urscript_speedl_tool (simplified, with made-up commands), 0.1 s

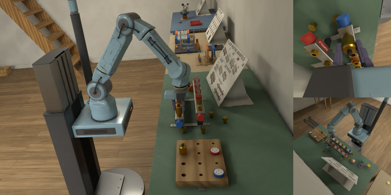R 96 648 1166, 0 100 0, -97 0 24, 31. Base. Camera 1591, -5 44 90, 99 11 0

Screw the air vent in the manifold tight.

speedl(in_tool([0.035, 0.011, 0.000, 0.00, 0.00, 2.08]), a=5)
rq_move(252)
set_base([0.000, 0.000, 0.00])
